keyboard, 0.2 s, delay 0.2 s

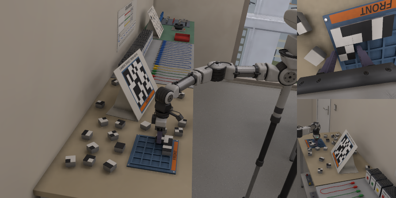R 112 782 1099, 0 100 0, -14 0 -99, 55. Base. Camera 818, 3 47 88, 100 -7 0

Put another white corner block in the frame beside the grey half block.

> r12 e1 z40
